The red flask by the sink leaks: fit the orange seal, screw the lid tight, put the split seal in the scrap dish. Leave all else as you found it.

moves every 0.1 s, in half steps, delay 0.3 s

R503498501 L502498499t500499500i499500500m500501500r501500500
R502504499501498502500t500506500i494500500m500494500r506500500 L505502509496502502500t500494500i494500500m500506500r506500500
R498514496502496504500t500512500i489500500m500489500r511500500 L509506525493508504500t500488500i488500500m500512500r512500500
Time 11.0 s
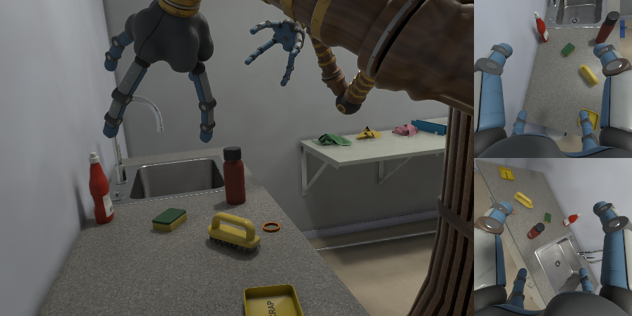C515 R526494562440557444435505576196t500390679i609500679m500609679r391500679e614545621 L462510405462574556553468578195t500610679i610500679m500390679r390500679e565512319

R495524496505494504500t500511500i489500500m500489500r511500500 L511512544489514504500t500489500i488500500m500512500r512500500
R494532497506492506500t500509500i489500500m500489500r511500500 L512516560483518507500t500491500i489500500m500511500r511500500
R489542497507488508500t500506500i489500500m500489500r511500500 L516520575478522510500t500494500i489500500m500511500r511500500
R485554494509486509500t500505500i489500500m500489500r511500500 L521524589475528509500t500495500i489500500m500511500r511500500
R484564493510484510500t500505500i489500500m500489500r511500500 L523526599473532508500t500495500i489500500m500511500r511500500
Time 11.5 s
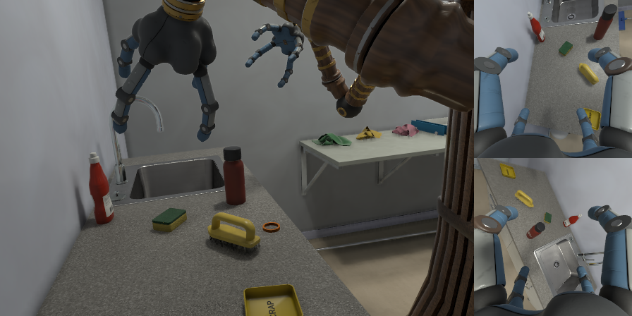C515 R525499561441557443431501573174t500403679i597500679m500597679r403500679e614551617 L464513413464577553562477575173t500597679i596500679m500404679r404500679e561510321

R484568491511482512500t500507500i489500500m500489500r511500500 L522528602473532508500t500493500i489500500m500511500r511500500
R484570491512482514500t500508500i489500500m500489500r511500500e506550444 L523530599474534507500t500492500i489500500m500512500r511500500e431472556
R484570491512482514500t500508500i490500500m500490500r510500500e509546445 L523528599474534507500t500491500i488500500m500512500r512500500e430474564
R482570492512482514500t500508500i496500500m500496500r504500500 L523528599476534506500t500491500i488500500m500512500r512500500
R481570490511482512500t500509500i497500500m500497500r503500500 L523528599477536504500t500491500i488500500m500512500r512500500
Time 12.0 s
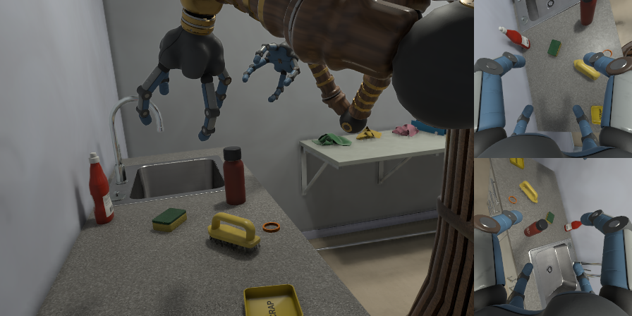C515 R520517559444556439421486560147t500413679i580500679m500580679r420500679e615566602 L469521439472586542582500557146t500587679i579500679m500421679r421500679e544501332

R483570489511482512500t500501500i499500500m500499500r501500500 L522528598477536504500t500491500i488500500m500512500r512500500
R481570490512482514500t500506500i484500499m500484499r516500499 L523528599477536504500t500491500i488500500m500512500r512500500
R481570490512482514500t500500499i499500500m500499500r501500500 L523530599479538503500t500490500i488500500m500512500r512500500
R484570491512484514500t500504500e505526451 L523528599479538500500t500488500i488500500m500512500r512500500e445482603
R483570489510484515500t500502500i507500500m500507500r493500500e506522453 L522528598481538499500t500488500i495500500m500505500r505500500e451488609
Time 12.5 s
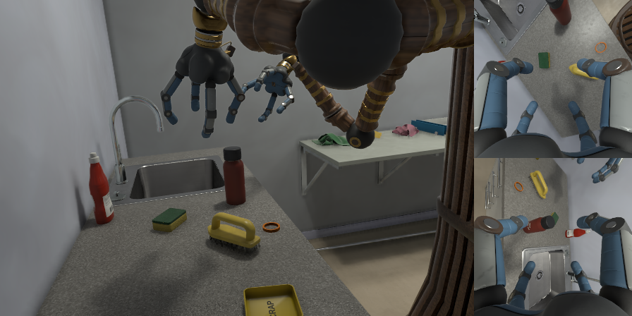C515 R514537556448555435415470542131t500422679i572500679m500572679r428500679e617577585 L474530466480594529596513524115t500573679i562500679m500438679r438500679e526491353

R483570489510482515500e503520455 L522530598481538499500t500488500i495500500m500505500r505500500e457486613
R483570489510482515500e500516459 L522530598481538499500t500488500e464486618
R481570490510482515500 L523528599483538498500t500492498i485500496m500515496r515500496e470488624
R481568490510484515500 L523528597484538495500t500498500i499500500m500501500r501500500e478492626
R484562491509486513500e497510474 L522530595484538495500t500495499i494500499m500505499r506500499e486496624
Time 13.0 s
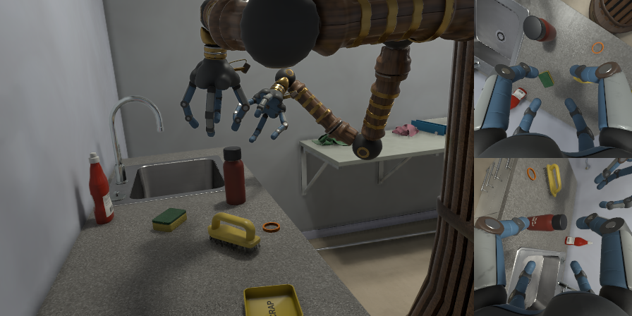C515 R509557554452553431415454524128t500426679i574500679m500574679r426500679e618584571 L480538494490598515598513485086t500554679i551500679m500449679r449500679e513486383

R487552489508488511500 L520526587486536496500t500499501i506500502m500494502r494500502
R491540491508490510500 L517522573488530495500m500496501r496500501
R493530492506492506500 L515514556493522495500
R496524493505494504500 L512512539496518497500i502500500
R499512494 L508506523497512499500
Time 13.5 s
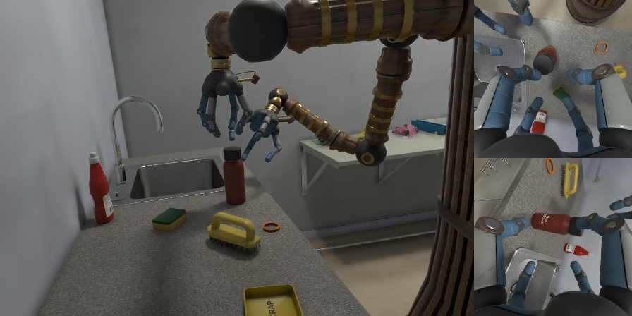C515 R504573552455553428419442509128t500426679i574500679m500574679r426500679e618587563 L485546519498600502588503452077t500549679i548500679m500452679r452500679e510484415

R501504497501500502500
hold
hold
hold
hold
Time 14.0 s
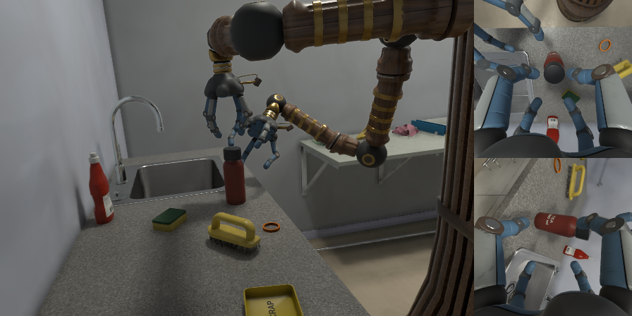C515 R503577551455553428420440505128t500426679i574500679m500574679r426500679e618587561 L486548525500600500583500444079t500550679i549500679m500451679r451500679e510484423

hold
R504496495 L505496497
hold
hold
hold
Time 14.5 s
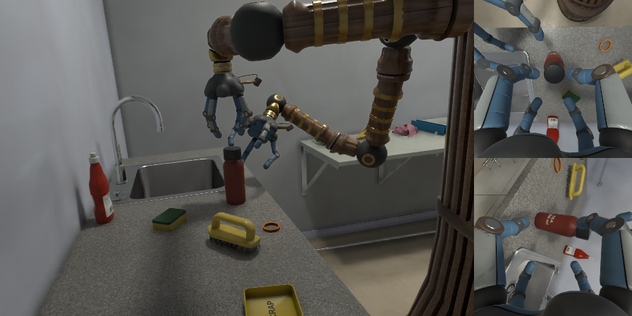C515 R503577551455553428420440506128t500426679i574500679m500574679r426500679e618587561 L487548525500600500583500444079t500550679i549500679m500451679r451500679e510484423

hold
R501502493496500502500 L504500498500504500500
R497504486491500505500 L504500498500508500500
R493510479487500509500 L504498495500512500500
R489514472482500512500 L504498495500518500500
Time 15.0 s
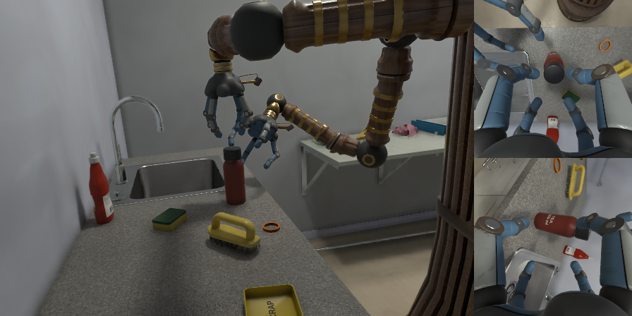C515 R503577551455552427421440506128t500426679i574500679m500574679r426500679e618588560 L487548525500600500582500443079t500550679i550500679m500451679r451500679e510484423

R484518463475500516500 L505500497500524500500
R482522460471500518500 L505502497500528500500
R481524458471500518500 L507502496501530502500
R483522457473500517500 L507500496501530502500
R483518457476500515500 L507500496500526500500
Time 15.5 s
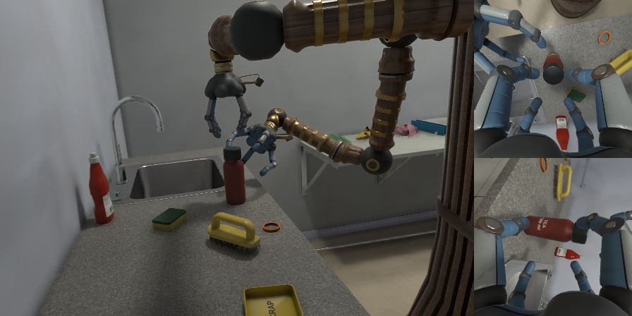C515 R499581542450530419429433519128t500426679i574500679m500574679r426500679e617591545 L487548524500600500570500428079t500550679i550500679m500451679r451500679e510483423

R480514456480500513500 L505500497500520500500
R474510453484500509500 L504500498500514500500
R471506447489500506500 L504498498500508500500
R474504448493500504500 L504498498500504500500
R477504453495502503500t500503500i497500500m500497500r503500500
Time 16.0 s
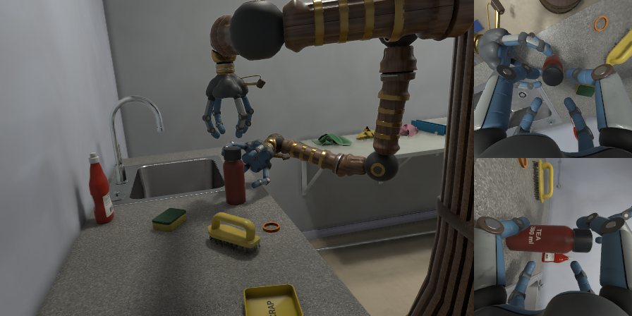C515 R491585529448504415438430534128t500426679i574500679m500574679r426500679e616591534 L488549524500600500552500415079t500550679i550500679m500451679r451500679e510483422

R479502457t500508500i492500500m500492500r508500500
R480500459t500512500i488500500m500488500r512500500
R482500462t500512500i488500500m500488500r512500500
R481500465t500512500i488500500m500488500r512500500
R485502469t500512500i488500500m500488500r512500500
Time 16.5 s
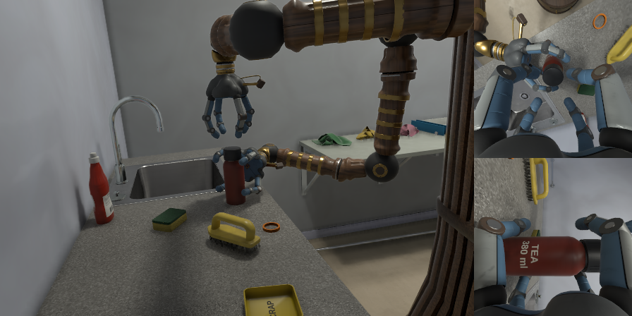C515 R485586518448500415439430537115t500433679i567500679m500567679r433500679e616591533 L488549524500600500551500414079t500550679i550500679m500451679r451500679e510483422

R489504476t500513500i488500500m500488500r512500500
R494506485t500513500i488500500m500488500r512500500
R501506493t500513500i488500500m500488500r512500500
R503508496t500513500i487500500m500487500r513500500
R504508498t500513500i487500500m500487500r513500500
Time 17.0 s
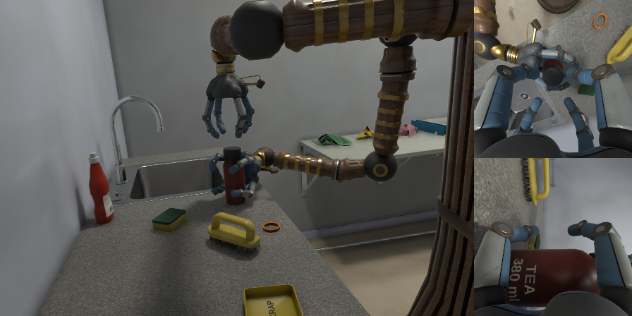C515 R481587511448500415439430537077t500453679i550500679m500550679r450500679e615591534 L488549524500600500551500414079t500550679i550500679m500451679r451500679e510483422

Rt500513500i487500500m500487500r513500500
Rt500513500i487500500m500487500r513500500
Ri487500499m500487499r513500499
Rt500502499r502500499
Rt500511493i484500491m500484491r517500491
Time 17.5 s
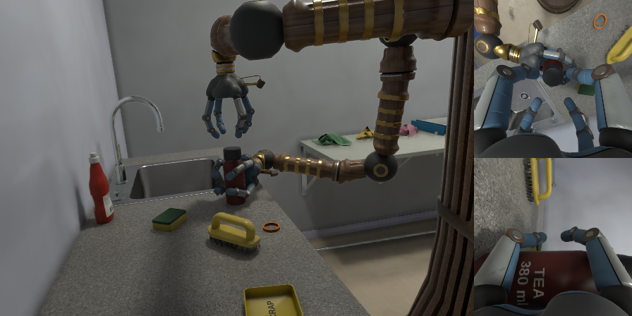C515 R481589511447500415439430537039t500473680i531500680m500531680r469500680e616591534 L488549524500600500551500414079t500550679i550500679m500451679r451500679e510483422

Rt500523485i470500480m500470480r532499479
Rt500530480i462501471m501462471r541499470
Rt500522485i471502479m502471479r530499479
Rt500517489i479503487m502479487r522497487
Ri481503490m501481490r520497489
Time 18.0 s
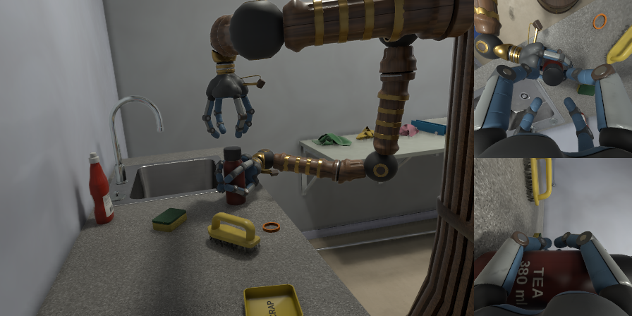C515 R481589511447500415439430537006t500487671i512498668m498512668r487501668e615591534 L488549524500600500551500414079t500550679i550500679m500451679r451500679e510483422

L504500498t500497500i497500500m500503500r503500500
L504510498t500494498i493500498m500508498r508500498
L504524498500502500500t500498500i498500500m500502500r502500500
L504540498500504500500
L504548498502504499500r498500501e502536504
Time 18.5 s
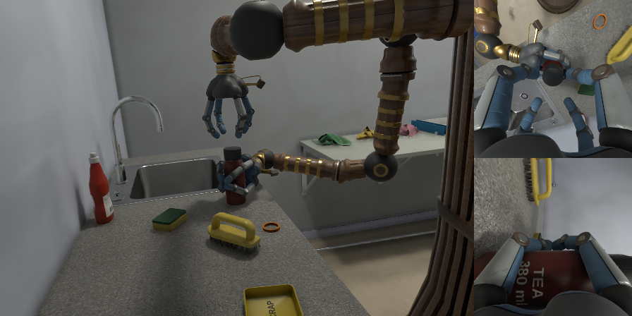C515 R481589511447500415440430537005t500487671i511498668m498512668r487501668e616591534 L488550524500600500551500414074t500547679i547500679m500453679r453500679e510484422

Rt500517489m503480488r521495488 L503548496e503538501
L503542496
L504534498
L504526498
Rt500518489i481504489m503481489r521495488 L503512496
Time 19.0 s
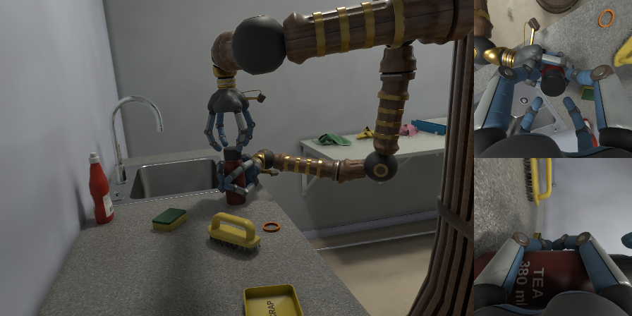C515 R481589511447500415440430537005t500487671i511498668m498511668r487501668e616591534 L489562524501600500549500413074t500547679i547500679m500453679r453500679e511491422

L503502496
hold
Lt500497500i498500500m500503500r503500500
Rt499518488m504481490r521493488 Lt500491500i492500500m500508500r509500500
Lt500487500i488500500m500512500r512500500
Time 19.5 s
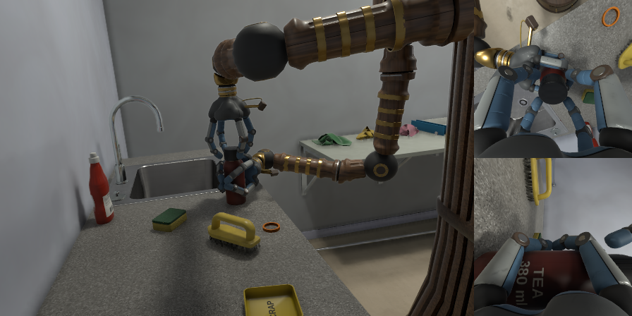C515 R481589511447500415440430537005t500487671i512498668m498512668r487501668e616591534 L489566524500600500549500413074t500547679i547500679m500453679r453500679e511493422

Lt500487500i488500500m500512500r512500500
Rt499519487i481505489m504481488 Lt500494500i489500500m500511500r506500500
Lt500498499i499500499m500502499r502500499
Lt500486493i483500492m500519491r519500491
Rt499519487m505482490r521492487 Lt500474486i467500481m500534480r536500480
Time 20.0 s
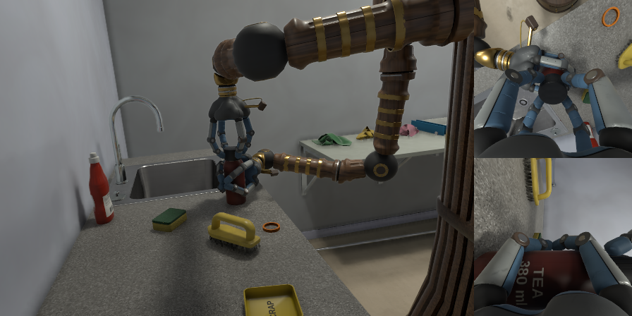C515 R481589511447500415440429537005t500488671i511498668m498512669r487500669e616591534 L489566524500600500549500413053t500536680i536500680m500463680r463500680e511493422

Lt500466480i456500471m500545470r546500470
Li457500472m500545471
Li457500473r544501472
hold
Lt500468482
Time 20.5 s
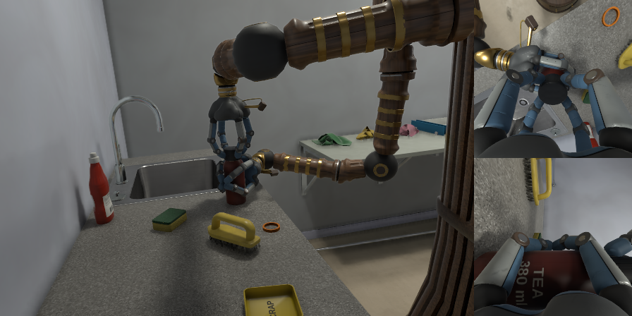C515 R481589511447501415439430537004t500488670i511498668m498511668r487500668e616591534 L489566524500600500549500413050t500534678i535500678m500465678r465499678e511493422

Rt499519486i482505490m506483490r520491488
hold
hold
Rt499519487m506483491
Rt499520487 L504494498
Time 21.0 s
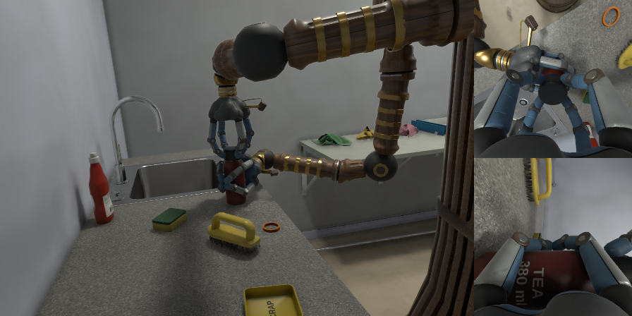C515 R481589511447501415439430537004t500488670i512498668m498511668r487500668e616591534 L489566524500600500549500413049t500534678i534500678m500465678r465500678e511493422

Rt499520486r520491489
hold
hold
Rt499520486m507483490r521490488 L502494499500474500500
Rt499520486i482505491 L502494499500444500500
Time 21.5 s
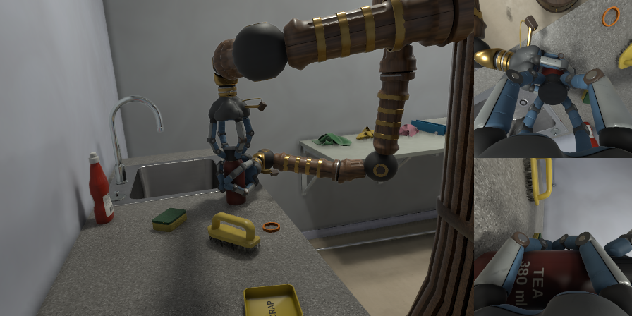C515 R481589511447501415439429537005t500488670i512498668m498512669r487500669e616591534 L489566524500600500549500413050t500534678i534500678m500465678r465500678e511493422

Rt499520486 L504494498500422500500
Rt499520486 L504494498500410500500
Rt499520486i482505490 L503494496500406500500e502514504
Rt499521485 L503494496500404500500
Rt498521485m507484491 L503494496500404500500
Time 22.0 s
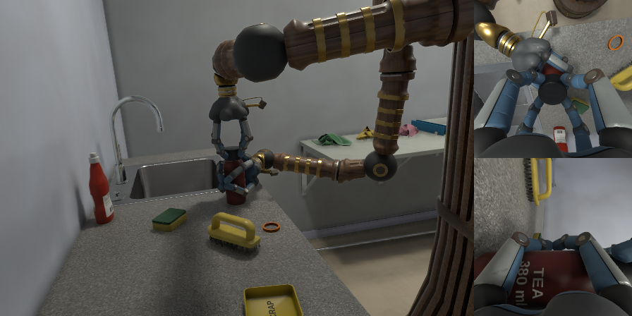C515 R481589511448501415439430537004t500488670i512498669m499512668r487499669e615591534 L489566524500600500591500458049t500534678i534500678m500465678r465500678e511494422

Rt498521485r520489488 L504494498500406500500
Rt498521485m508484491 L504494498500406500500e503514501
Rt498521485 L504494498500406500500
Rt498521485 L504494498500406500500
Rt498521484 L502494499500406500500m499545471
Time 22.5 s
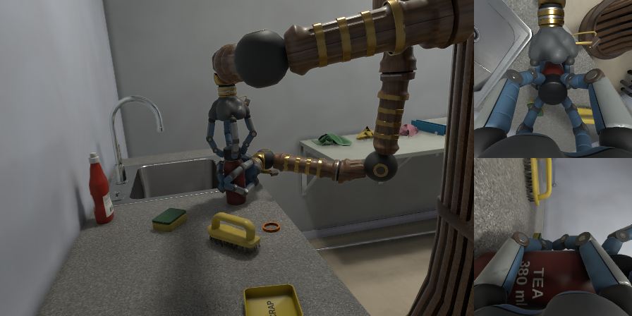C515 R481589511447501415439429537004t500488670i512498668m499512668r487499669e616591533 L489566524501600500593499537049t500534678i535500678m500465678r465500678e512497422

Rt498521484 L504494498500406500500e503516505
Rt498521484 L504494498498406501500
Rt498521485i482506491 L503494496498406501500
Rt498521485 L504494498501406502500e506526503
Rt498521485 L503494496500406500500e510538506
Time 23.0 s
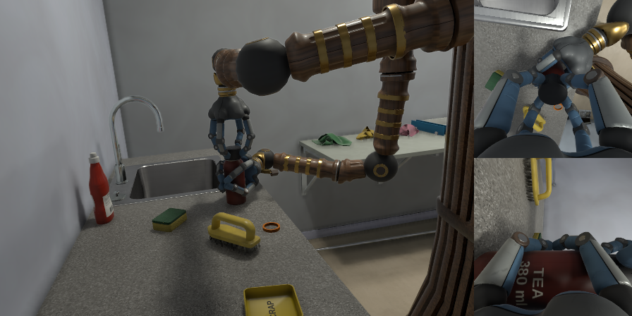C515 R481589511447501415440429537004t500488670i512498668m499512668r487499669e616592533 L489566524500600500529500596049t500534678i534500678m500465678r465500678e512501423

Rt498521484i482506490r520488488 L503494496500406500500
Rt498521485m509484492 L504494498500406500500
R502500499t498521485 L504494498500406500500
Rt498521484 L504494498498406501500
Rt498521484m509483490 L504494498498406501500e508522510
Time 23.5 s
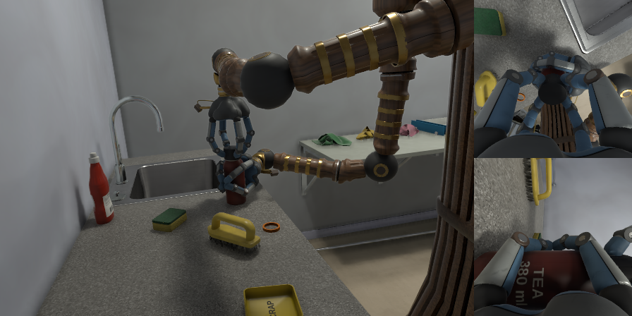C515 R481589511447501415440429537004t500488670i512498669m499512669r487499669e616591533 L489566524500600500443500582049t500534678i535500678m500465678r465500678e514507423

Rt498521484r519488489 L504494498500404500500
Rt498521484 L505494497500402500500
Rt498521484 L505494497500402500500
Rt498521484i483506491m509484491 L504494498500402500500
Rt498521484 L504494498500402500500e510524515
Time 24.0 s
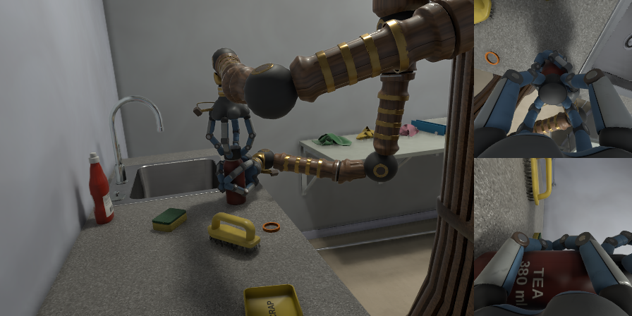C515 R481589511447500415440429537004t500488670i512498668m499512669r487499668e616591533 L489565524500600500400500496049t500534678i534500678m500465678r465500678e516513425

Rt498522484r519487489 L504494498500402500500
Rt498522484 L504494498500402500500t500471484i461500477m499541475r541501476
R503500496t498522484 L504494498500412500500t500486494i481500492m500520491r520500491e499498507
Rt498522484 L504494498500426500500t500501500i500500501m500501500r501500500e487470498
Rt498522484m510484491 L504494498500450500500t500501500i501500500m500499500r499500500e487466493
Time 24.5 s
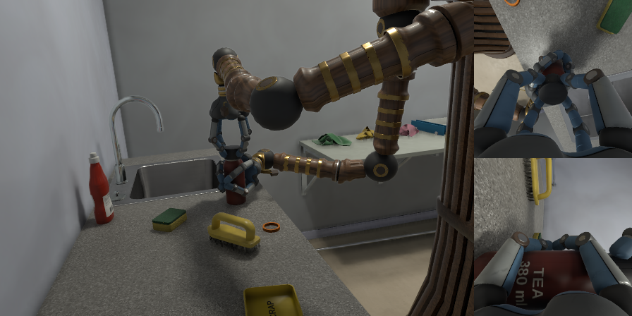C515 R481589511447500415440429537004t500488670i512498668m499512669r487499669e616591533 L489565524500600501437500423050t500534678i534500678m500465678r465500678e518520427

Rt498522484 L503496496500476500500t500501500i501500500m500499500r499500500
Rt498522483 L503496496500510500500t500501499i501500499m500498499r499500499
Rt498522483 L502496499500544500500t500503499i503500499m500497499r498500499
Rt498522483 L502496499500574500500t500508499i509500499m501492499r493500499e484450491
Rt498522483 L502498499500592500500i508500500m500493500e472404483
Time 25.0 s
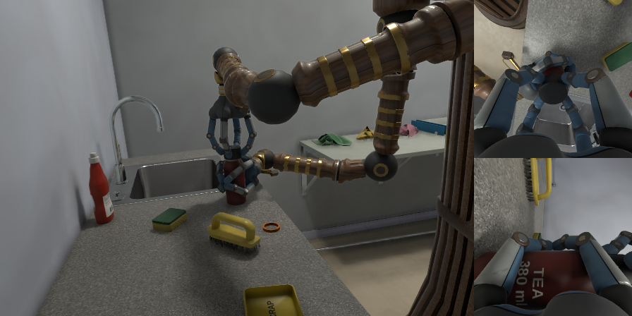C515 R481589511447500415440429537004t500488670i512498668m499512669r487499669e616591534 L489565524500600500467500406056t500537679i537500679m499462679r462500679e516515425

Rt498522483 L501498497500598500500i505500501m500496501e473388485
Rt498522483 L500498496502598499500t500501501e484416491
Rt498522483i483506492r519486489 L502496495501596497500
Rt498522483 L503496496500594500500
Rt498522483 L504498498500594500500
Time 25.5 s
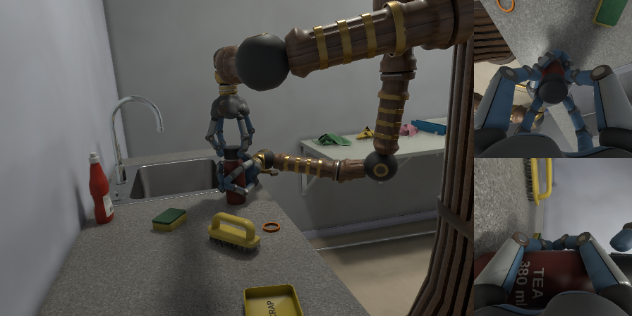C515 R481589511447501415440429537004t500488670i512498668m499512669r487499669e615591534 L489565524500600500405500469070t500545679i545500679m500455679r455500678e511494422

Rt498522483i482506491 L501498497500594500500
Rt498522483m511484491 L501498497500594500500
Rt498522483 L504498498502594499500e500502500
Rt498522483 L504498498502594499500
Rt497522483 L503498496500594500500
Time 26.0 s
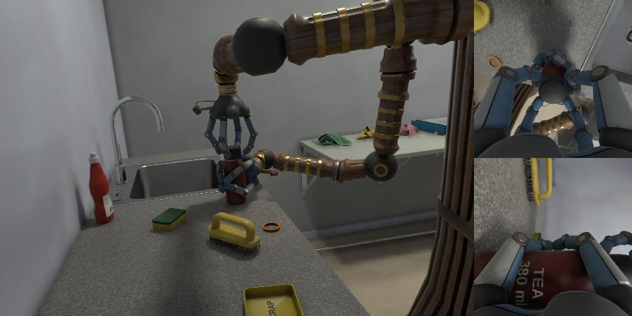C515 R481589511447501415440429537004t500488670i512498669m499512669r487499669e615591534 L489565524500600500412500547070t500545679i545500679m500456679r455500678e511490422

Rt497522483 L501498497501594502500
Rt497522483 L502498499500594500500
Rt497522483 L503498496500594500500
Rt497522483 L501498497500594500500
Rt497522482r519486489 L501498497500594500500
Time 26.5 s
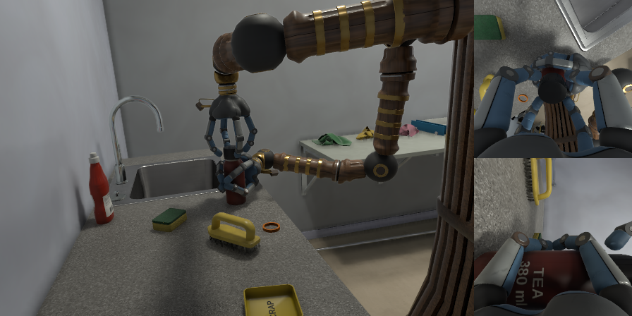C515 R481589511447501415440429537004t500488670i512498669m499512669r487499669e615591534 L489565524500600500491500600069t500545679i545500679m500456679r455500678e511489422

Rt497523482 L502498499500594500500e502504499
Rt497523483 L504498498502594499500
Rt497522483 L504498498502594499500
Rt497523483 L501498497501594502500
Rt497523482 L501498497500594500500
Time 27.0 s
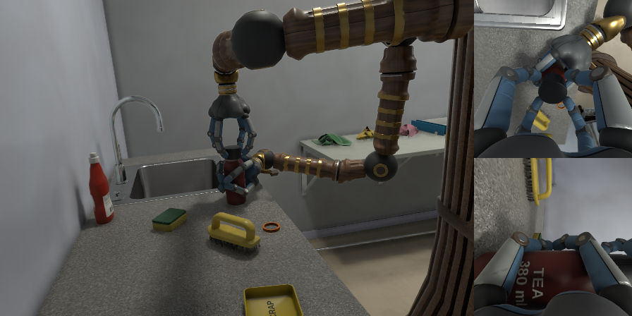C515 R481589511447501415440429537004t500488669i512498669m499512669r487499669e615591534 L489565524500600500566500575069t500545679i545500679m500456679r455500678e510488422

Rt497523482i482507490 L504498498500594500500
Rt497523482m512485491r519485489 L504498498500594500500
Rt497523482 L503500496500594500500
Rt497523483 L501500497500594500500
Rt497523483i483506491 L501498497500594500500e501506502
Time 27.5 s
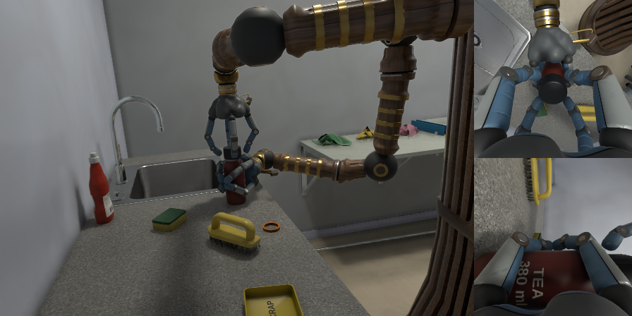C515 R481589511447501415440429537004t500488669i512498669m499512669r487499669e615591534 L489565524500600500600500495069t500545679i545500679m500456679r455500678e510486422

Rt497523482m511485492 L502496499500588500500
Rt497523482 L502498499500576500500
Rt497523482 L504498498501560502500t500495500i496500500m500505500r503500501
Rt497523482 L503498496501536502500t500489500i490500500m500511500r509500501
Rt497523482 L501498497500516500500t500487500i488500500m500513500r511500500
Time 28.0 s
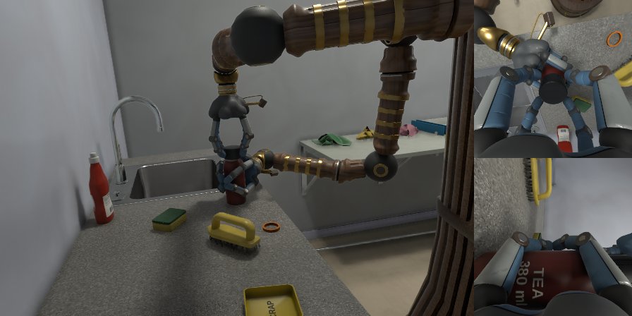C515 R481589511447501415440429537004t500488669i512498669m499512669r487499669e615591534 L489565524500600500563500422069t500545679i545500679m500456679r455500678e510486423

Rt497523482m512485491 Lt500494500i488500500m500507500r513500500
Rt497523482 Lt500500499i494500500m500501499r502500499
Rt497523482r520485488 Lt500488494i486500493m500517492r515500493
Rt497523482m512485492 Lt500475488i470500483m500534482r531500483
Rt497523482 Lt500466481i457500471m500546471r545500472
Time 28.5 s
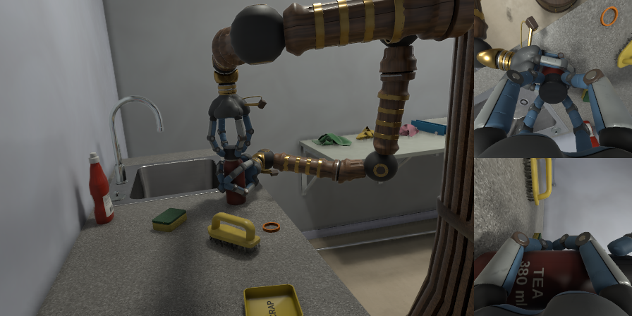C515 R481589511447500415440430537004t500488669i512498669m499512669r487499669e615591534 L489565524500600500548500412054t500537680i536500680m500463680r462500680e510485422

Rt497523482 Lt500466480i456500471m501546470r545500471
Rt497523482i483507492 L503498496t500467481
Rt497523482 Li457501472r544500472
Rt497523482
Rt497523482i483507491 L502498499
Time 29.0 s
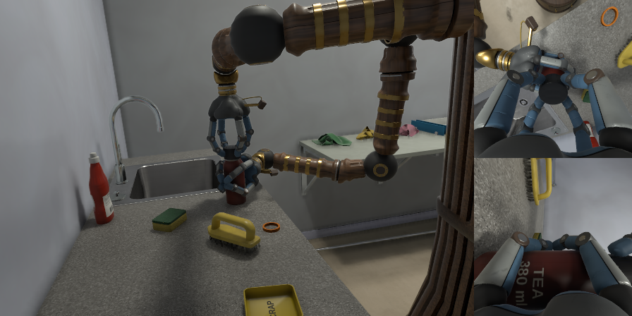C515 R481589511448501415439430537005t500488669i512498669m499512669r487499669e615591534 L489565524500600500548500412050t500534678i534499678m499465679r464500678e510486422

Rt497523482
Rt497523482i482507490 L502498499500498500500
Rt497523482 L501498497500478500500
Rt497523482i483507491 L503498496500450500500
Rt497523482 L503498496500428500500
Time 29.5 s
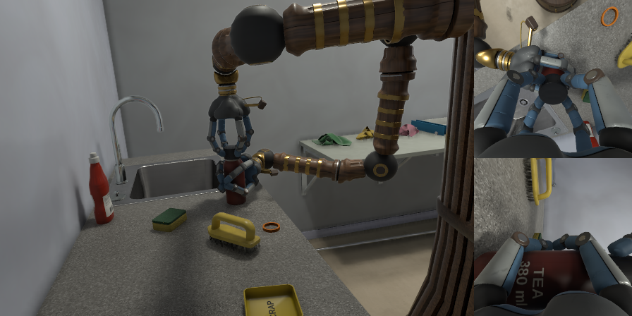C515 R481589511447501415439430537005t500488669i512498669m499512669r487499669e615591534 L489565524500600500551500414050t500534678i534500678m500465679r464500678e510486423

Rt497523482 L501498497500414500500
Rt497523482 L502498499500408500500
Rt497523482 L502498499500406500500e501508502
Rt497523482 L503498496501404502500
Rt497523482m512484491 L503498496501404502500
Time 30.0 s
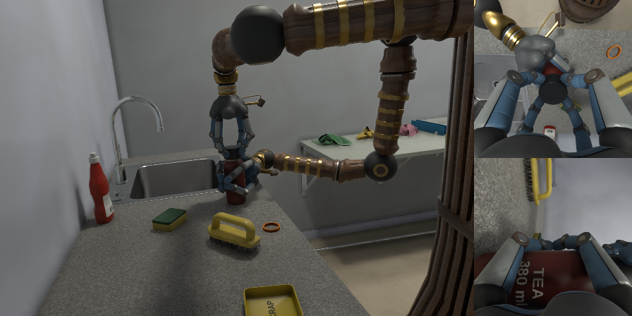C515 R481589511447501415439430537005t500488669i512498669m499512669r487499669e615591534 L489565524500600500593500463050t500534678i534500678m500465679r464500678e510486423

Rt497523482 L503498496500406500500
R504500498498500501500t497523482 L503496496500406500500e501510502
Rt497523482 L504496498500406500500
R502500499t497523482 L503496496500406500500
Rt497523482 L503496496500406500500
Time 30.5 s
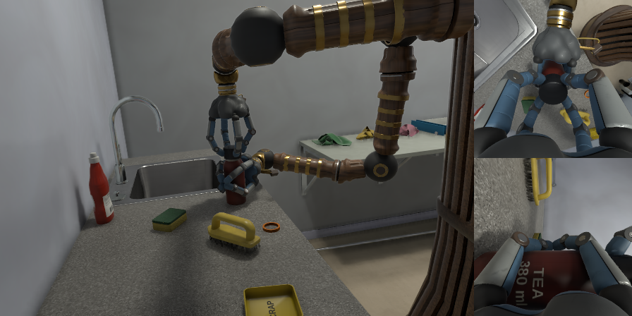C515 R481589511447500415440429537005t500488669i512498669m500512669r487499669e615591534 L489565524500600500587500550050t500534678i534500678m500465679r464500678e510487422

Rt497523482 L504496498500406500500
Rt497523482 L504496498500406500500
Rt497523482 L504496498500406500500e502512499
Rt497523482i483507492 L504496498500406500500
Rt497523482 L504496498498406501500
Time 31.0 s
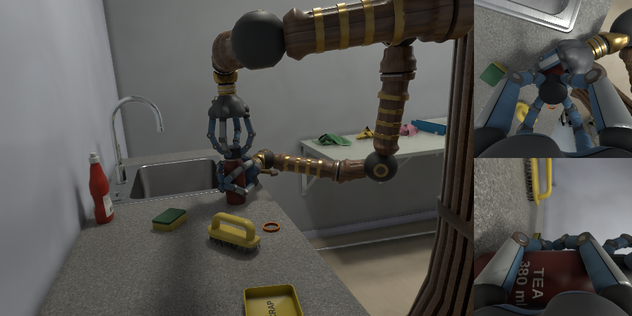C515 R481589511447500415440429537005t500488669i512498669m500512669r487499669e616591534 L489565524501600500515500599050t500534678i534500678m500465679r464500678e510488422

Rt497523483 L504496498498406501500
Rt497523482i482507491 L504496498500406500500
Rt497523482i482507490 L505496497500406500500
Rt497523482 L505496497500406500500
Rt497523482 L504496498500406500500e502514504
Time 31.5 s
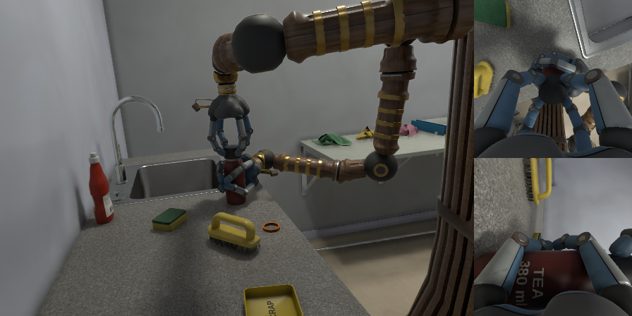C515 R481589511447500415440429537005t500488669i513498670m500512669r487499669e615591534 L488565524500600500432500573050t500534678i534500678m500465679r464500678e511490422

Rt497523482 L504496498500406500500
Rt497523482i483507491 L504496498500406500500
Rt497523482 L504496498500406500500
Rt497523482 L504496498500406500500
Rt497523482 L504496498500406500500
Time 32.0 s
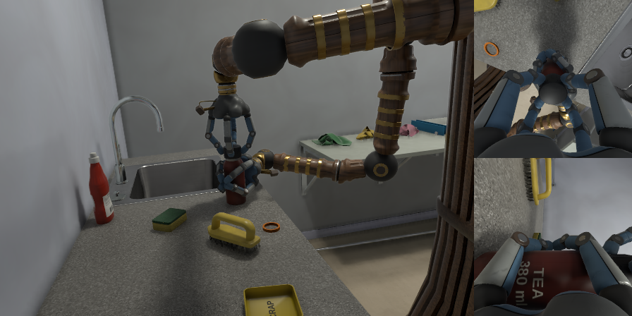C515 R481589511447500415440429537005t500488669i513498669m500512669r487499669e616591534 L489564524500600500400500492050t500534678i534500678m500465679r464500678e511492422

Rt497523482 L502496499499406498500
Rt497523483 L502496499499408498500t500478489i470501483m500532483r531500484
Rt497523483 L504496498500420500500t500495498i492500497m500508497r508500497
Rt497523482m513484491 L503496496500438500500t500501500i501500500m500499500r499500500e502516504
Rt497523482 L501496497500462500500t500501500i501500500m500499500r499500500
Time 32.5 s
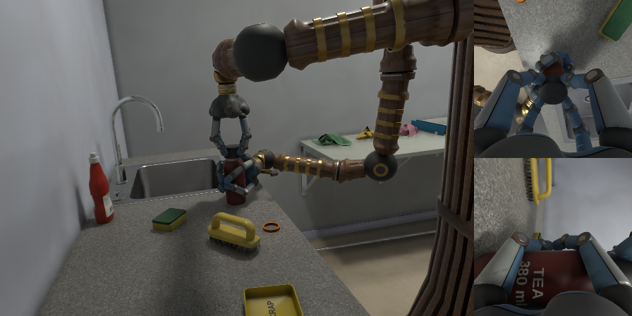C515 R481589511447500415440429537005t500488669i513498669m500512669r487499669e615591534 L489564524500600500443500417050t500534678i534500678m500465679r464500678e511494422

Rt497523483 L501498497500492500500t500501500i501500500m500499500r499500500
Rt497523483 L502498499500528500500t500502499i501500499m500499499r498500499
Rt496523483 L504498498500558500500t500507499i507500499m500493499r494500499
Rt496523482 L503498496500580500500t500509500i509500500m500492500r492500500
Rt496523482 L503498496500590500500t500506500i507500500m500494500r495500500
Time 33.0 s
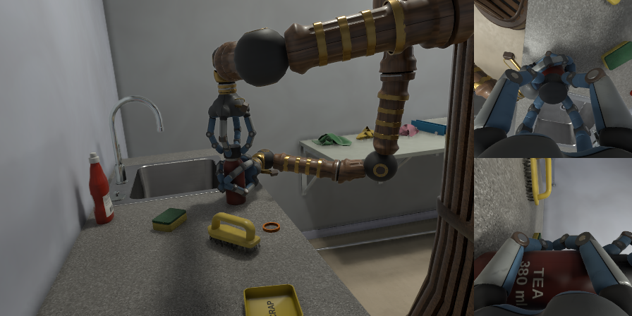C515 R481589511447500415440429537005t500488669i513498669m500513669r487499669e615591534 L489564524500600500457500410057t500538679i537500679m500462679r461500678e511495422

Rt496523482m512484490 L501498497500594500500r498500501
Rt496523483 L502500499500594500500
Rt496523483 L504498498500594500500t500499500
Rt496523483m512485492 L503498496501594502500
Rt496523482 L501498497503594501500
